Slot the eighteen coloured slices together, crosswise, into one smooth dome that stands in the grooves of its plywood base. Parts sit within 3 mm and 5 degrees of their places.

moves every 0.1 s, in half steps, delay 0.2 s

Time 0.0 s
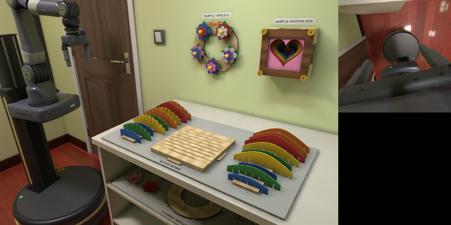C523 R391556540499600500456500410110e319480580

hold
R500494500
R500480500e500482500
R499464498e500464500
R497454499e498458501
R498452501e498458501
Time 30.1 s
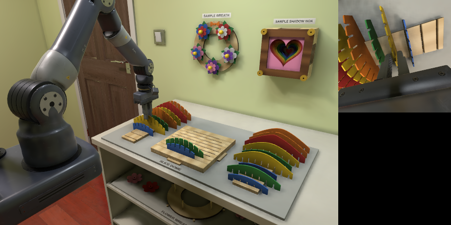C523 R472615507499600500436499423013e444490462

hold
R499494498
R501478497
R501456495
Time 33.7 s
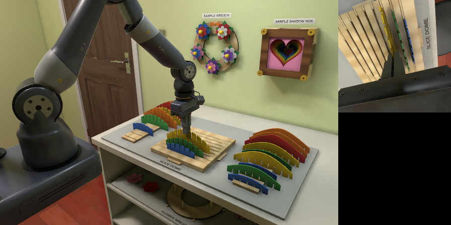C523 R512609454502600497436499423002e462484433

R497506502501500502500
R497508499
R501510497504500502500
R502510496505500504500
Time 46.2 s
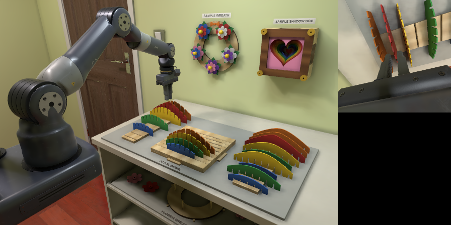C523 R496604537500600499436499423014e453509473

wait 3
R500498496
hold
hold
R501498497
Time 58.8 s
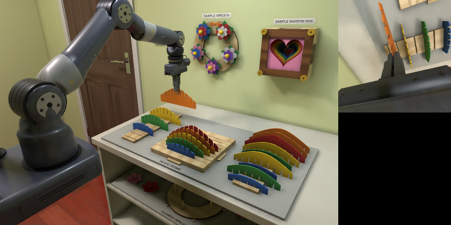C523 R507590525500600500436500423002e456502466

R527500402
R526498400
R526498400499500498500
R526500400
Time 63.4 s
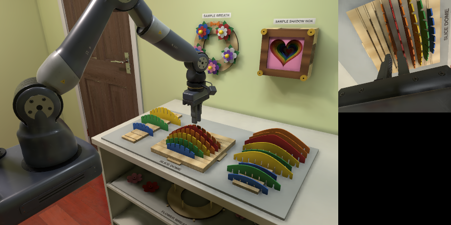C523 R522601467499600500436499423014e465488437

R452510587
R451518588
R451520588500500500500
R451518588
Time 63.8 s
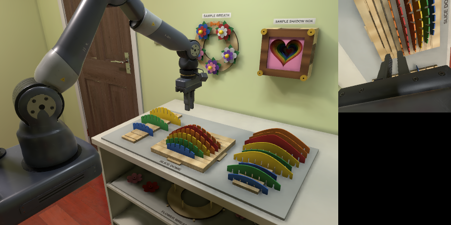C523 R514596483499600500436499423014e459487445

R451518588
R451518586
R451520588
R451520588
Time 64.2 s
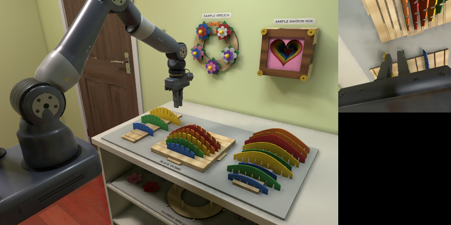C523 R503600503499600499436499423014e455492456

R452518587
R456516578
R467518557
R482520532
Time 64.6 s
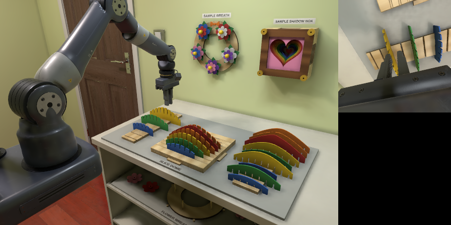C523 R494604520499600499436499423014e452498465

R493512511
hold
R499498498
hold
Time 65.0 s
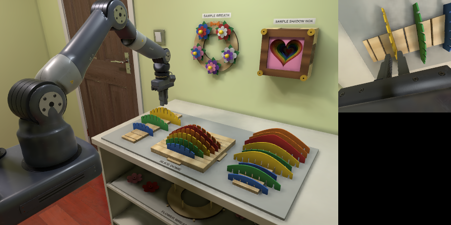C523 R490608529499600499436499423014e451503470

R501500497
R501512497
R501524497
R501530497
R501526497
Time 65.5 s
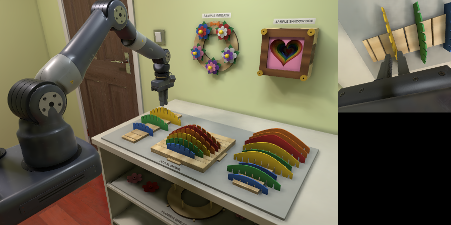C523 R490610529499600499436499423014e451505471

R498514497
R499502498
hold
R501498497500500500486
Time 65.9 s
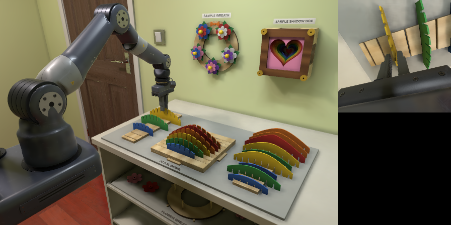C523 R490615529499600499436499423014e452507472

hold
hold
hold
R499496498
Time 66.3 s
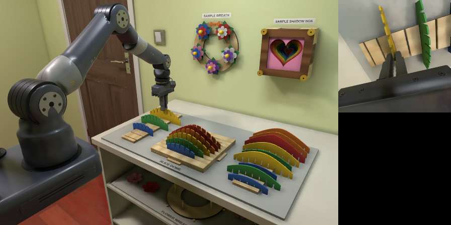C523 R490615529499600499436499423003e452507472

R499478498
R501456495
R513440478
R527436456499500498500
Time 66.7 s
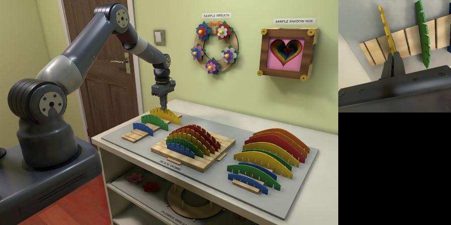C523 R490613529499600499436499423002e452506472

R543460432
R553488414499500498500
R557504409
R557506409499500498500
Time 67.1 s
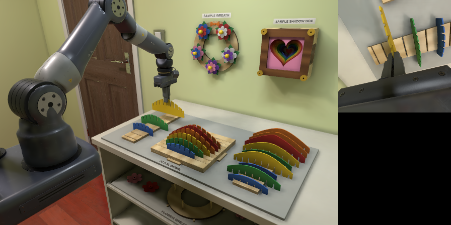C523 R495601520500600499436500423002e452497464

R558506406
R558506406498500497500
R556506408
R555506409
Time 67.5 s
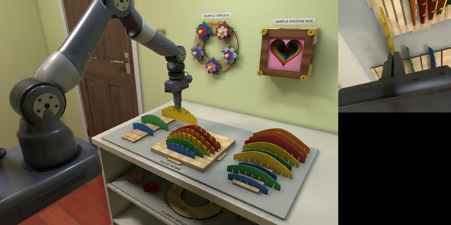C523 R508603501501600499436500423002e458493454

R554504411497500499500
R553506417
R537512438499500498500
R521516462
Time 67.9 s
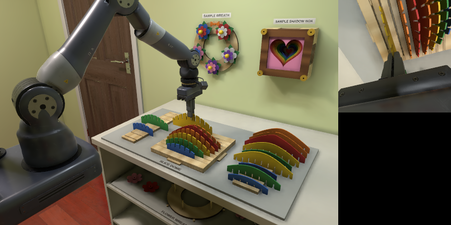C523 R521605478502600497436499423002e466492443

R509510483499500498500
R503502493
hold
hold
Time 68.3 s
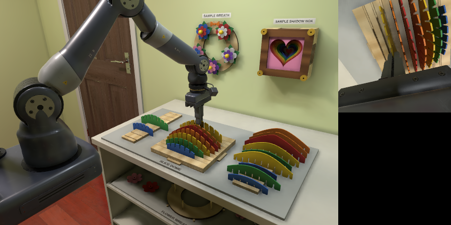C523 R526607471503600497436499423002e469493441

hold
R497502499
R497504499
R497506499
R500508500
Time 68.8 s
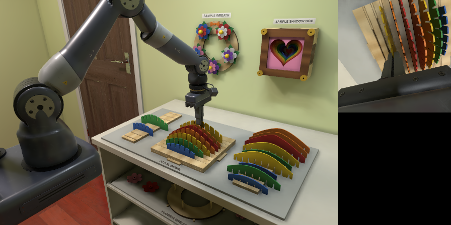C523 R526608471503600497436499423002e469493441

R498508501
R497506502
R497506499501500502500
R499508498
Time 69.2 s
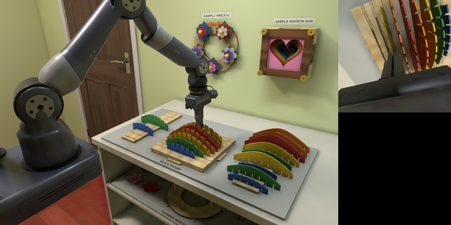C523 R525610471503600497436499423002e469494442

R501508497502500503500
R501508497504500502500
R502508496504500502500
hold
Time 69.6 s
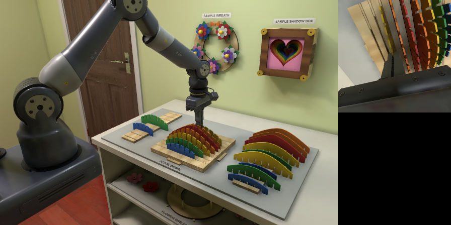C523 R526612471501600499436499423002e471496442

hold
hold
R499500498500500500512
hold
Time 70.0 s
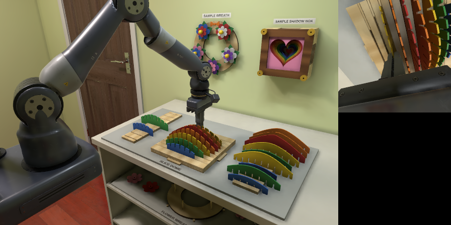C523 R526613471500600499436499423002e472496441

hold
hold
R499486498
R499464498
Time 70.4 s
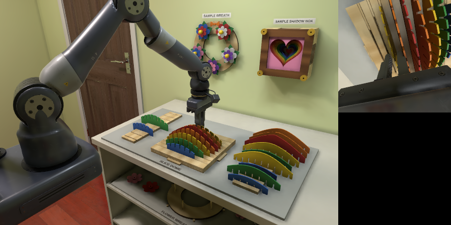C523 R526613471499600499436499423014e472497441

R496438500
R490414506
R470430523
R441476550
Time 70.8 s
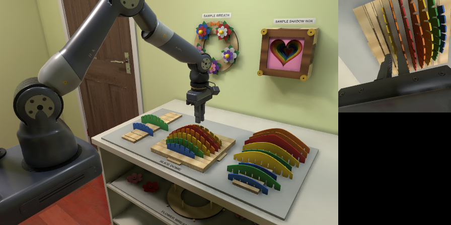C523 R525600472500600499436499423014e466490439

R421510566
R417520571
R419522570
R419524570
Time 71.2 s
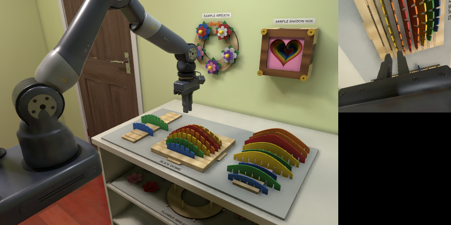C523 R513599483500600499436499423014e460487443

R416524570501500502500
R416524570
R419522568
R420522569
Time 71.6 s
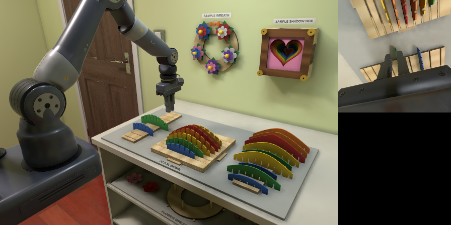C523 R495604499499600499436499423014e453488452

R434522556
R453524538
R476518519
hold
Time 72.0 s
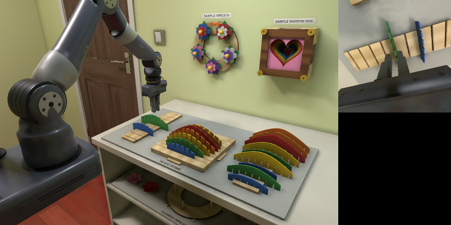C523 R479610513500600499436499423014e446492463

hold
R501498497
hold
hold
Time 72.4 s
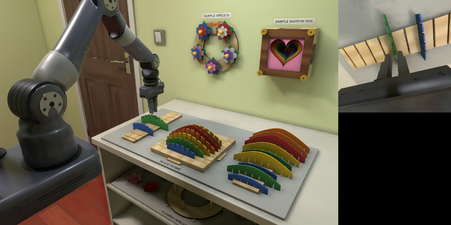C523 R477611515499600499436499423014e445493464

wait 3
R501512497
R501526497
R500530496
R501526497
R501514497
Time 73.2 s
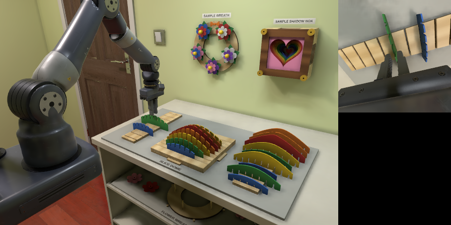C523 R478614515499600499436499423014e446495465

R499504498
hold
R499498498500500500486
hold
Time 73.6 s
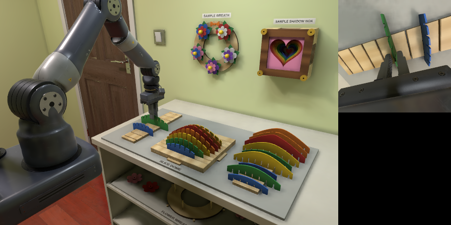C523 R478618514499600499436499423014e447497467

hold
hold
R501494497
R501478497
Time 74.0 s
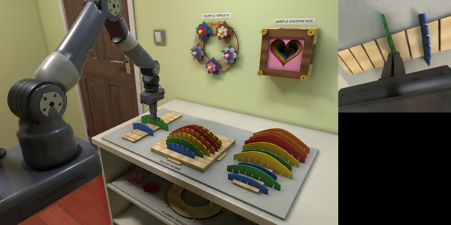C523 R478618514499600499436499423003e447497467

R502458496
R513434487
R529424475
R553444456499500498500
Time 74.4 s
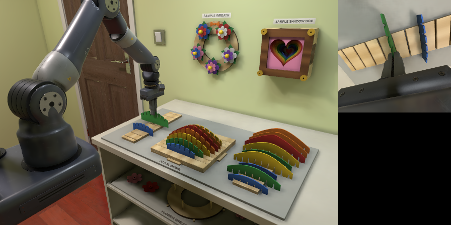C523 R479609514499600499436499423002e446492463

R574478444
R582500439499502498500
R586508437
R583512436498500497500
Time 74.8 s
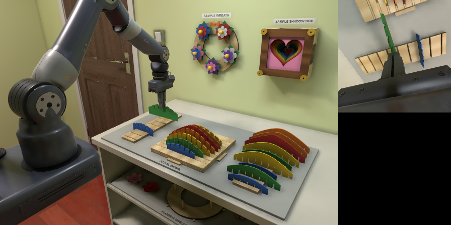C523 R493603502500600499436499424002e451489455

R584514435
R583514436
R582512439498500497500
R579512438
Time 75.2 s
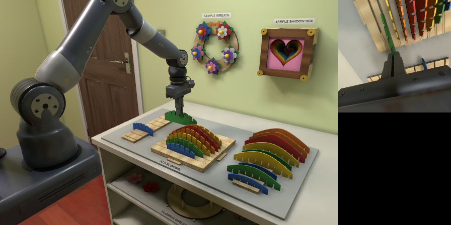C523 R512606488501600498436499424002e461492449

R577512442
R557516456499500498500
R533518473
R513510487
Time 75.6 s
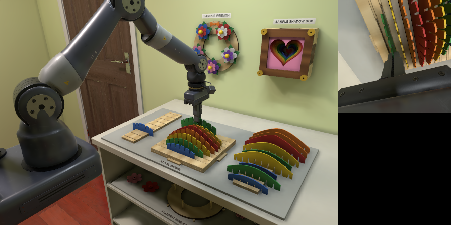C523 R527608477502600497435499424002e468496445

hold
hold
hold
hold
hold
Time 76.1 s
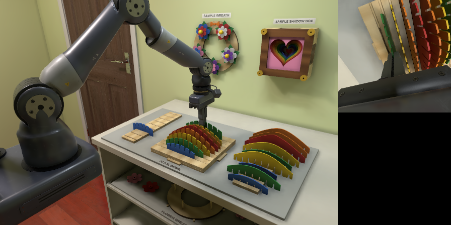C523 R529611475503600497436499424002e472498444

R497498499
hold
R497498499
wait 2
R499500498
R499502498
R500506500499498498500
R500508500
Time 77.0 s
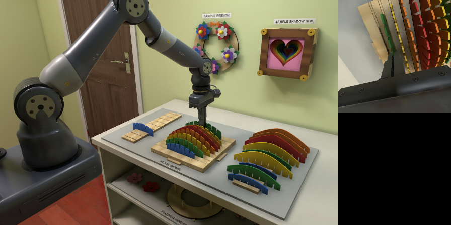C523 R529611475503600497436499424002e471498444

R497508499
R497506499
R496506500501500502500
R497506502
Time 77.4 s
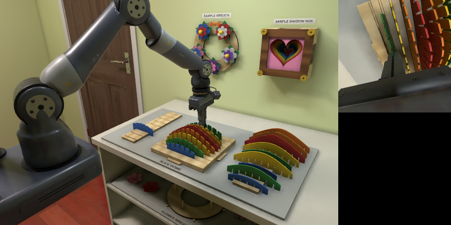C523 R529613475503600496436499423002e472499445

R499508498501500502500
R499510498504500502500
R501510497505500504500
R502508496505500504500
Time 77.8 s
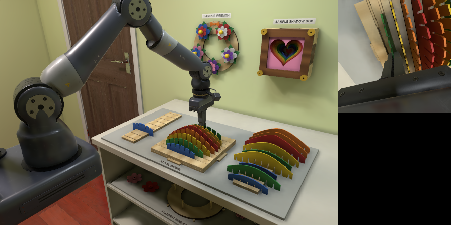C523 R529615475502600497436499423002e473500445

hold
hold
hold
R499498498500500500512
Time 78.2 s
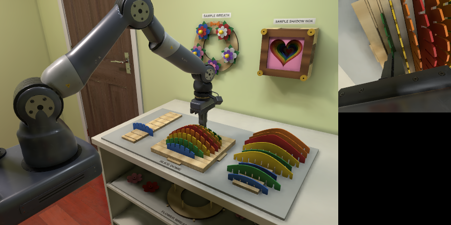C523 R529616475500600499436499423002e474501444

hold
hold
hold
R497488499
R497470499
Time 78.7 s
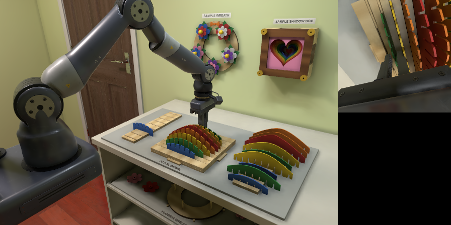C523 R530616475499600499436499423014e474501444

R497446499
R496420500
R475428508
R440464520
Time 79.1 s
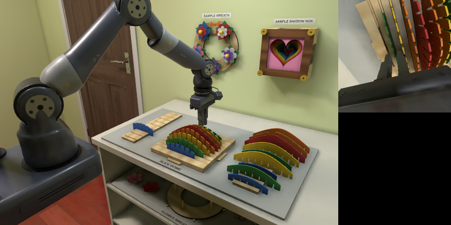C523 R529610475499600499436499423014e472498443

R414498528
R408512533
R406518534
R404520535
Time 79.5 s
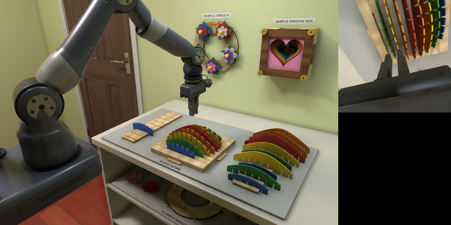C523 R518601479500600499436499423014e463489443

R404520535
R408520533
R408520533
R406520534
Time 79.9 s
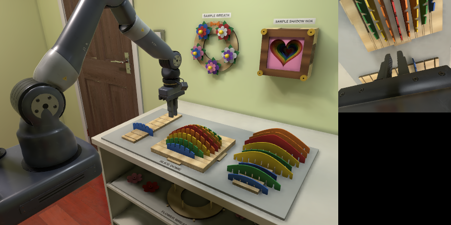C523 R495606489500600499436499423014e452485450

R408520533
R409520532
R424520525
R451520516499500503500
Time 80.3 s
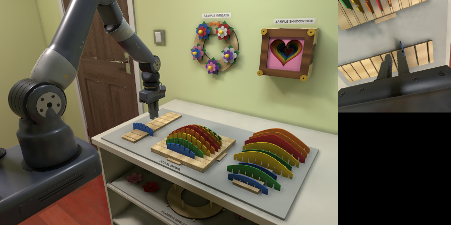C523 R477610495500600499436499423014e445485454

R475516508
R492508502
hold
hold
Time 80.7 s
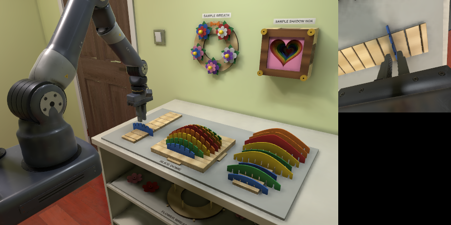C523 R465614500499600498436498423014e441486459

hold
R499498498
R499500498
R501512497502500499500
R501526497
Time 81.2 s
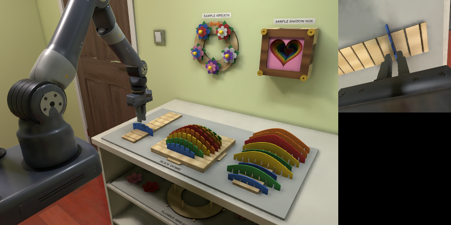C523 R465615500499600499436498423014e441486460

R501530497502500499500
R502526499
R501514497
R499504498
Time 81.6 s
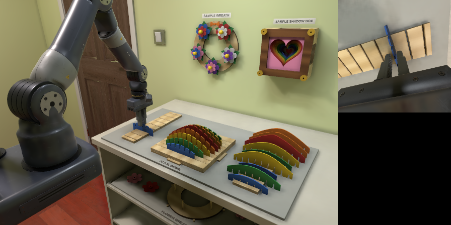C523 R465620500500600500436499423014e442489462

hold
R499498498500500500486
hold
hold
hold
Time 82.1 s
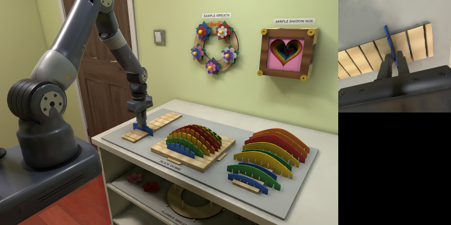C523 R465621500500600499436499423008e443490463

R501496497
R501478497
R503456498
R515432493
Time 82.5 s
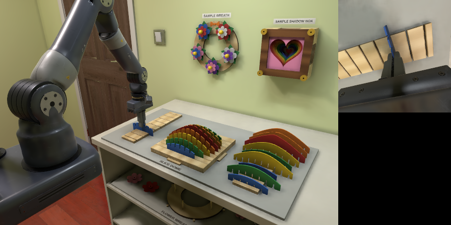C523 R465621500500600499436499423002e442489462

R533418489
R559432481499500498500
R584454473
R596474470496500498500
